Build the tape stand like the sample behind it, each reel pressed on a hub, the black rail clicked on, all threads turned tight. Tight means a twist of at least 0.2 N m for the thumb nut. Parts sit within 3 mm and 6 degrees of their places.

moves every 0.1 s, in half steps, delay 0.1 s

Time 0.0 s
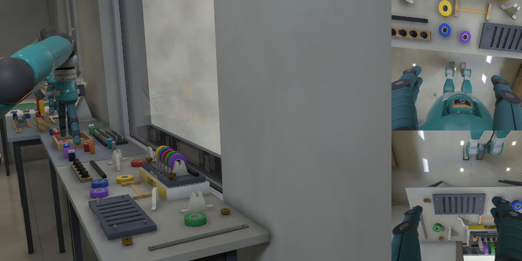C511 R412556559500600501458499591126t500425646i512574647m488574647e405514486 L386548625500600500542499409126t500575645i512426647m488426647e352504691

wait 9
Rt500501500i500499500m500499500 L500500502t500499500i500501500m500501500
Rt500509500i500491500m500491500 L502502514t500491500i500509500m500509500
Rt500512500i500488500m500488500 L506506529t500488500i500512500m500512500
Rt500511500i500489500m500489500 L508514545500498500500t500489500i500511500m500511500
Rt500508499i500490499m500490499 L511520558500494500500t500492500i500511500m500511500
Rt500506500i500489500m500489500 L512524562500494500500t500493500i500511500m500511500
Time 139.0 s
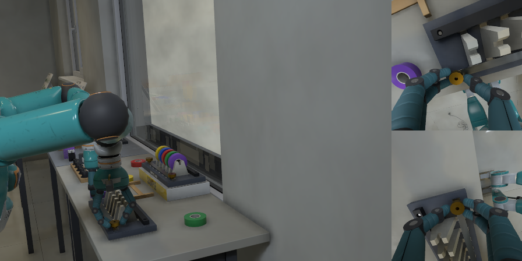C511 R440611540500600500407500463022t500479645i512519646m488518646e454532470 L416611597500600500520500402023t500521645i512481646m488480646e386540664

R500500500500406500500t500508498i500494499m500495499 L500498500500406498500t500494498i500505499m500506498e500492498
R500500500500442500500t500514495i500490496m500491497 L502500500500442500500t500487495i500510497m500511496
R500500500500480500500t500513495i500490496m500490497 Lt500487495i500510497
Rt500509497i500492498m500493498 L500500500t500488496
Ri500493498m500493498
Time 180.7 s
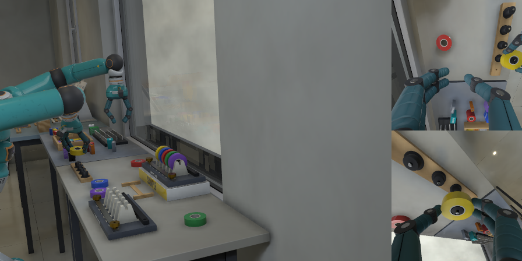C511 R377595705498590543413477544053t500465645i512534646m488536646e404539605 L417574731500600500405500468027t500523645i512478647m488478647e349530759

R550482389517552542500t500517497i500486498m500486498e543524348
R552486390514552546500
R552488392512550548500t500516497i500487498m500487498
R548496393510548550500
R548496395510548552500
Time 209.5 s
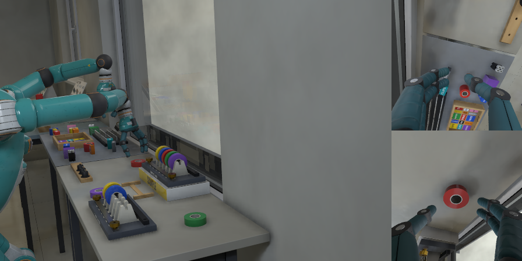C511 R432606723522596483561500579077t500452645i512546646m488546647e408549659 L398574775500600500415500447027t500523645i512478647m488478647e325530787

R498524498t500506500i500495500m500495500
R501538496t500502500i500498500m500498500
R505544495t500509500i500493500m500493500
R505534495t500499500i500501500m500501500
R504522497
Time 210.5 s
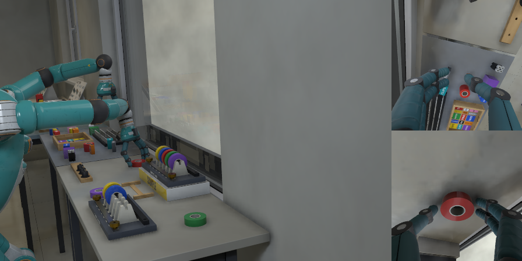C511 R433616722522596484561500579071t500455645i512543646m488544647e409555658 L398574775500600500415500447027t500523645i512478647m488478647e325530787

Rt500503500i500498500m500496500
Rt500504500i500497500m500497500
Rt500509500i500493500m500493500
Rt500514498i500487499m500490499
Rm500491499
Rt500512498i500489499m500489499
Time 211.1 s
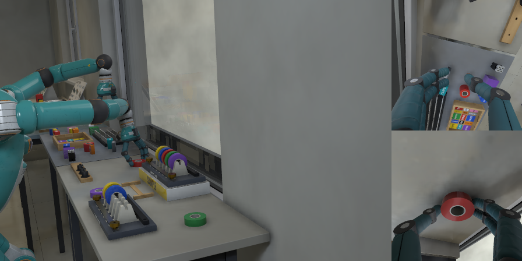C511 R433616722522596484561500579055t500465645i512536646m488538646e408555658 L398574775500600500415500447027t500523645i512478647m488478647e325530787

Rt500512498i500490499m500488498
Rt500514498i500488499m500486498
hold
hold
R487480494500502500500t500514497
R468460486500506500500e518474484
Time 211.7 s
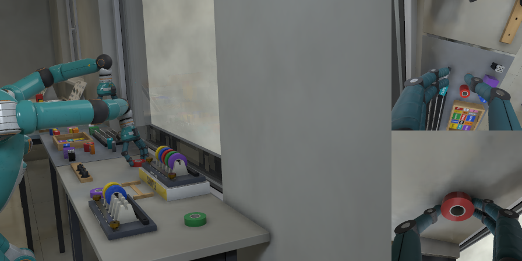C511 R432616722522596484561500579054t500465645i512535646m488536646e409554657 L398574775500600500415500447027t500523645i512478647m488478647e325530787

R437452476500516500500e521470478
R406454466500528500500e519478476
R392460462502536500500e514470484
R388468460500540500500e505448491
R386476457498540502500e499444496
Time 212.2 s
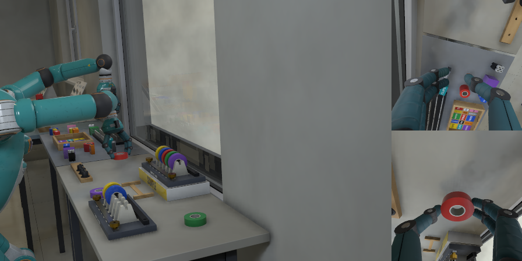C511 R407604713517596479579499561054t500465645i512535646m488536646e414544652 L398574775500600500415500447027t500523645i512478647m488478647e325530787

R386480457500540502500e494456503
R392488460498534500500e491472505
R406494466498526500500e488488513
R432506477500514502500e493500509
R461516487500506502500
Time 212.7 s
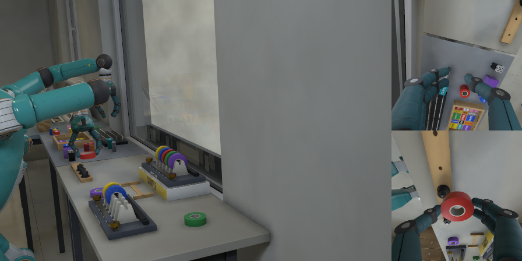C511 R380601703511596475593499538054t500465645i512535646m488536646e412538654 L398574775500600500415500447027t500523645i512478647m488478647e325530787

R485512494
R496504499
hold
hold
hold
R500504502
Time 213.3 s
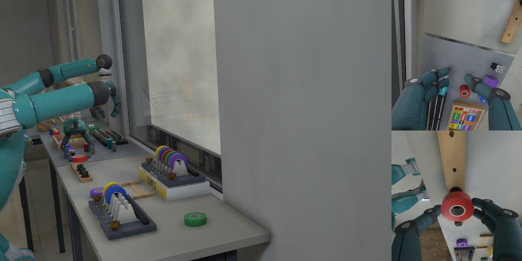C511 R378603702511596474593500537054t500465645i512535646m488536646e411538654 L398574775500600500415500447027t500523645i512478647m488478647e325530787

R498508504
R498508504502498502500
R498508502
R498508502502500500500
R498508502502500500500
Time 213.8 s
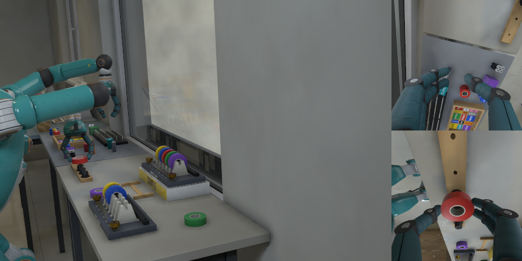C511 R378605703510596475593500538054t500465645i512535646m488536646e411540655 L398574775500600500415500447027t500523645i512478647m488478647e325530787

R498510502
R500510500
R500510500
R500508500
R500508500
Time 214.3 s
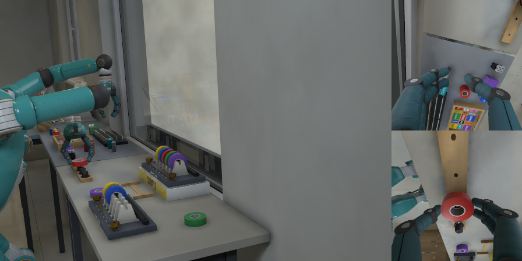C511 R377608703510597476593500538054t500465645i512535646m488536646e411542655 L398574775500600500415500447027t500523645i512478647m488478647e325530787

R500508500
R500506500
hold
hold
R500504500t500519495i500485497m500484497
R500510500t500533488i500474493m500473493
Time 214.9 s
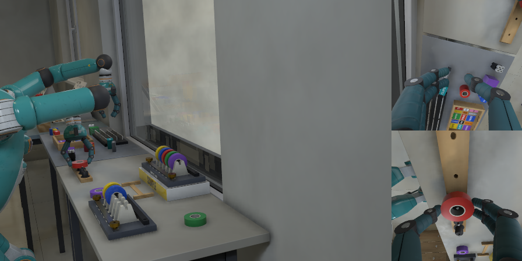C511 R377609703510597476593500538054t500465645i512535646m488536646e411543655 L398574775500600500415500447027t500523645i512478647m488478647e325530787

R500516500t500544480i500465488m500463488
R500520500
R500520500t500543480i500464488m500462488
R500518500
R500522500
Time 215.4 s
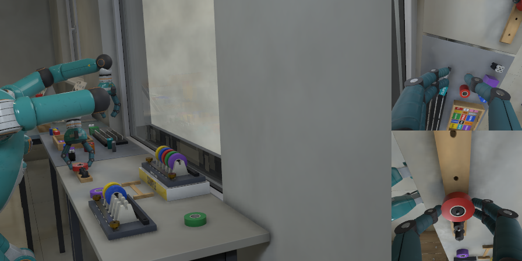C511 R377613703510597476593500538051t500467644i512534646m488536646e411545655 L398574775500600500415500447027t500523645i512478647m488478647e325530787

R500524500
hold
hold
R502504500t500538484i500467490m500466490
R502482502t500533488i500472493m500471493
R502450502t500527492i500477495m500476495
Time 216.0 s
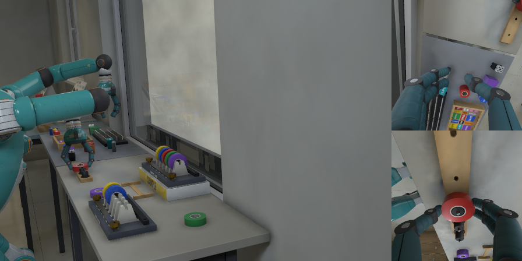C511 R377612703510597476593500538052t500467644i512535646m488537646e411544655 L398574775500600500415500447027t500523645i512478647m488478647e325530787

R500424500t500522494i500480496m500480496
R498436498t500520495i500482496m500481496
R500460500t500518496i500483497m500483497
R502482502t500517496i500485497m500484497
Rm500485498
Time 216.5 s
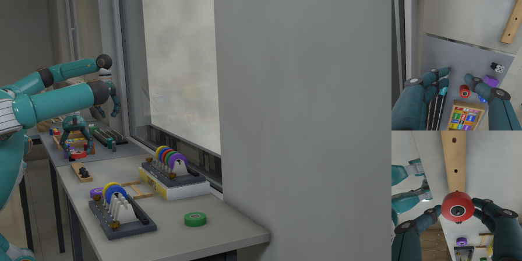C511 R377598703510597476593500538053t500466645i512535646m488537647e411537654 L398574775500600500415500447027t500523645i512478647m488478647e325530787

Rt500516497i500486498m500486498
hold
Rt500515497i500487498
Rm500487498 B499496497
Ri500488498 B497491492
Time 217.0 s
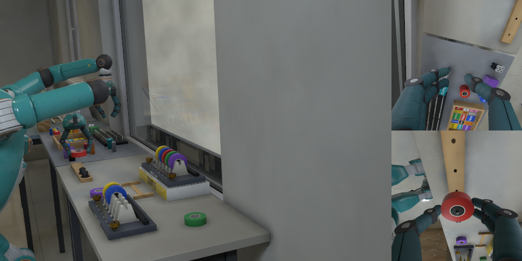C511 R378598703510597476593500537053t500465645i512534646m488536647e411537653 L398574775500600500415500447027t500523645i512478647m488478647e326530786

R501498496 B495484486
B494479481
B493474476
B491470473
B490467471
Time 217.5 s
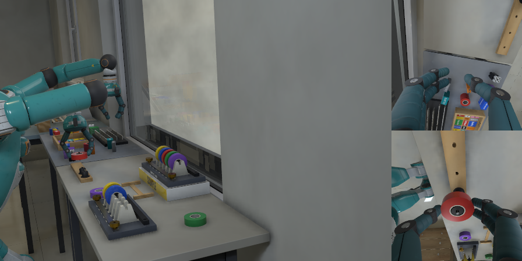C511 R382598686508597475595500531053t500465645i512535646m488536647e413537632 L408574757500600500412500453027t500523645i512478647m488478647e337530772

R498500498 B490466469
B490467469
B491468471
B491470473
B492474476
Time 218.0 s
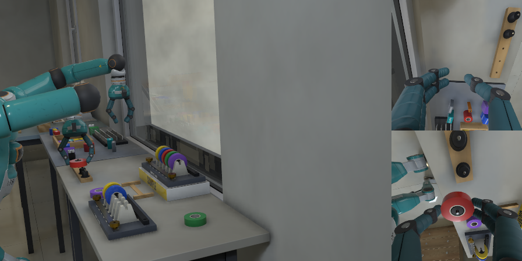C511 R388598655505597475598500519053t500465645i512535646m488536647e412537601 L422574723500600500407500464027t500523645i512478647m488478647e353530748

B494478480
B496484485
B497490491
hold
hold
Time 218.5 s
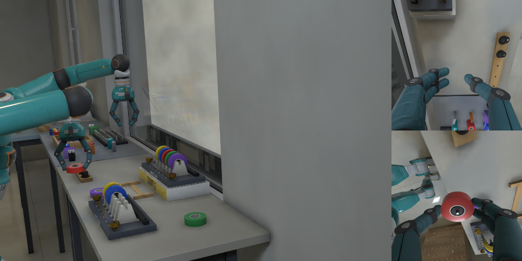C511 R389598643504597474599500514053t500465645i512535646m488536647e410537588 L426574708500600500405500469027t500523645i512478647m488478647e359530738

hold
hold
hold
hold
hold
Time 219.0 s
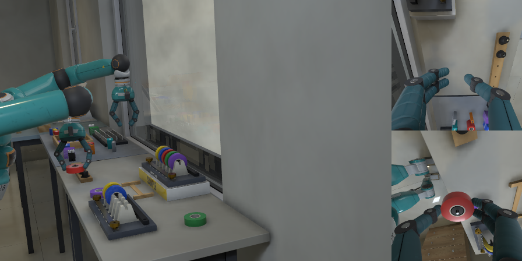C511 R389598644504597474599500514053t500465645i512535646m488536647e410537588 L426574709500600500405500469027t500523645i512478647m488478647e358530738

R512488483504500502500
R527474461509498505500
R545466433525496511500
R557464415540494517500
R565466403550494520500
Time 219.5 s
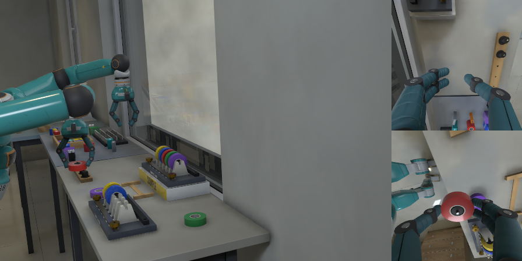C511 R396592633498599488599504517053t500465645i512535646m488536647e417537563 L426574709500600500405500469027t500523645i512478647m488478647e358530738

R565468401556494521500
R565472401558492521500
R565476401560492522500
R567482400562494520500e418540334
R567486402562494518500e414534368
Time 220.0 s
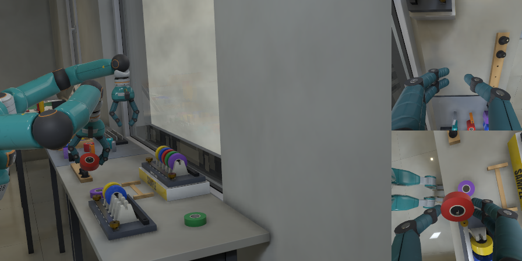C511 R415584605477585546595510529053t500465645i512535646m488536647e405549509 L426574709500600500405500469027t500523645i512478647m488478647e358530738

R567490402562494516500e420538401
R567498402561496516500e434540431
R565510403559496513500e453546458
R562520407555496511500
R552536420549498510500e488574502
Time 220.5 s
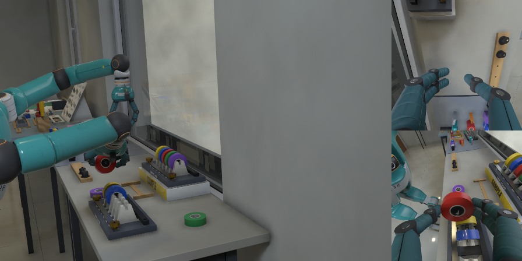C511 R431582581466548581593505536053t500465645i512535646m488536647e389562492 L426574709500600500405500469027t500523645i512478647m488478647e358530738

R540550441539498507500e496590520
R520554468522498505500e499576524
R505544491e500544516
R500524502
hold
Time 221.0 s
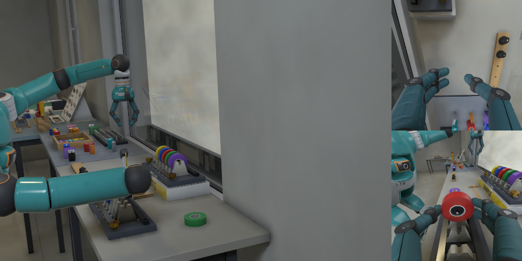C511 R439593570464525590593500537053t500465645i512535646m488536647e389577496 L426574709500600500405500469027t500523645i512478647m488478647e358530738

hold
hold
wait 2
R500502500t500522494i500483497m500483497
R500506500500502502500t500525493i500481496m500480496
R500510500501502504500i500480496
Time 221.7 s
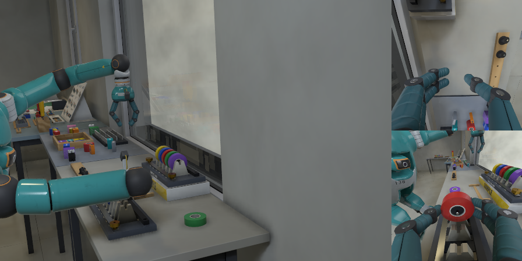C511 R439594570464526590593501537053t500465645i512534646m488536647e389577496 L426574709500600500405500469027t500523645i512478647m488478647e358530738

R500510500501500504500
R500512500
R500510500
R500510500
R500510498
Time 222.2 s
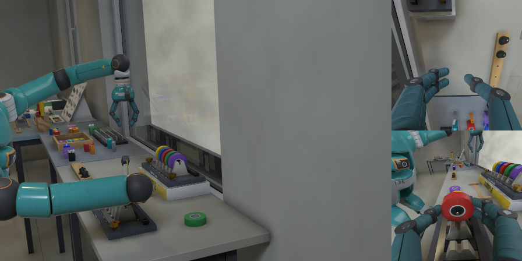C511 R439597570464524590593502537053t500465645i512534647m488536647e389579496 L426574709500600500405500469027t500523645i512478647m488478647e358530738

R500510498
R500510500
R500510500
R500510500
R500510500
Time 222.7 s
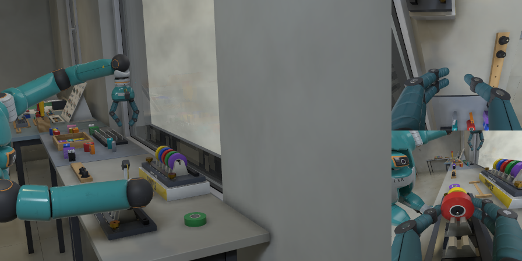C511 R439600570464524590593502537053t500465645i512534647m488536647e389580497 L426574709500600500405500469027t500523645i512478647m488478647e358530738

R500510500
R500510500
R500512500
R500512500
R500510500
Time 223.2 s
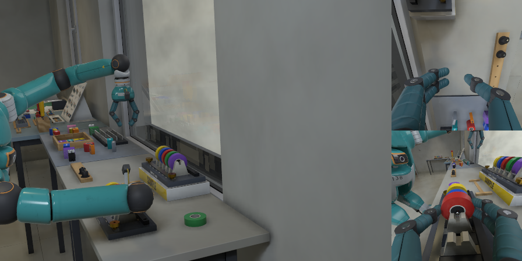C511 R439603570464524590593502537053t500465645i512534647m488536647e389582498 L426574709500600500405500469027t500523645i512478647m488478647e358530738

R500510500
R500510500
R500510500
R500510500
R500508500
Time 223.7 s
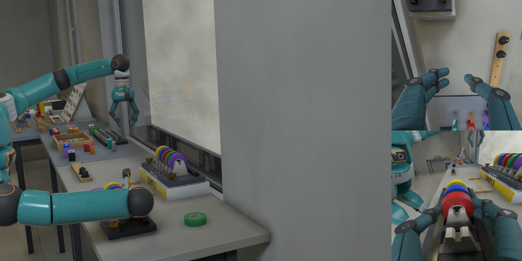C511 R439606570464524590593502537053t500465645i512534646m488536647e389583498 L426574709500600500405500469027t500523645i512478647m488478647e358530738

hold
R500500500
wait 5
Rt500518496i500486498m500486498
Rt500505499i500496500m500496500
Rt500499500i500501500m500501500
Rt500498500i500502500m500502500
Rt500497500i500503500m500503500
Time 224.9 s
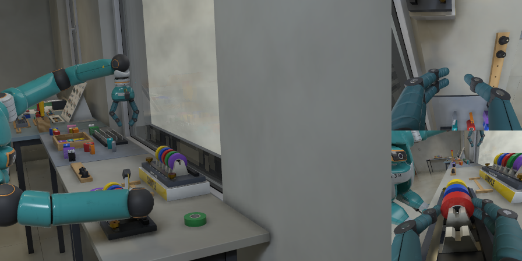C511 R439606570464524590593502537057t500463645i512536647m488538647e389583498 L426574709500600500405500469027t500523645i512478647m488478647e358530738

Rt500496500i500504500m500504500
Rt500495500i500505500
Ri500503500m500501500
hold
hold
